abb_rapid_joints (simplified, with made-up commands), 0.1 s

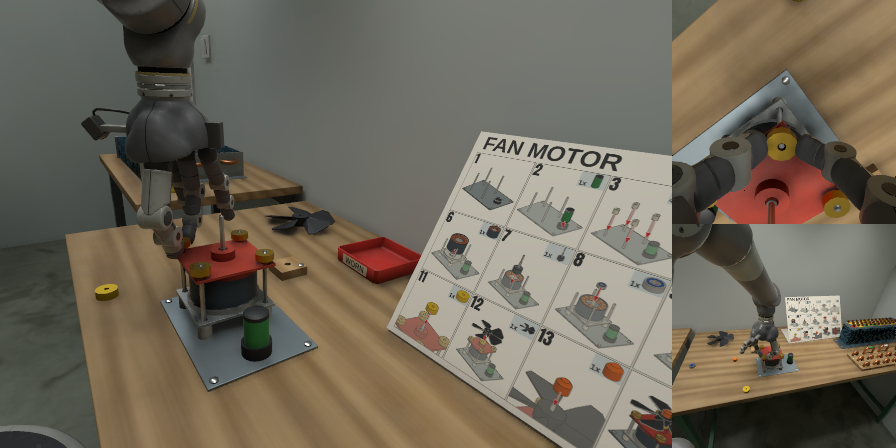R joints 77 23 36 107 -30 63 -96, 412 -362 914, 3 3 -100, 73 68 5, 18, tips 0 -24 175, 30 102 174, 0 18 178, -30 101 174. Torso joints 657. Camera 223 -852 1111, 66 67 -33, 73 -69 5
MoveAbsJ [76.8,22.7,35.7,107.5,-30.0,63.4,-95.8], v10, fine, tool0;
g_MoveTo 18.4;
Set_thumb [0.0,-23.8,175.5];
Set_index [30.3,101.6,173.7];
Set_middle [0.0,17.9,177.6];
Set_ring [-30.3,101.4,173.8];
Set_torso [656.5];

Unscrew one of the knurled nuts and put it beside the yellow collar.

MoveAbsJ [77.7,22.9,36.7,107.0,-30.7,64.5,-101.9], v40, fine, tool0;
g_MoveTo 2.6;
Set_thumb [0.0,-4.7,168.5];
Set_index [30.3,99.2,175.1];
Set_middle [0.0,-9.0,164.7];
Set_ring [-30.3,99.6,174.7];
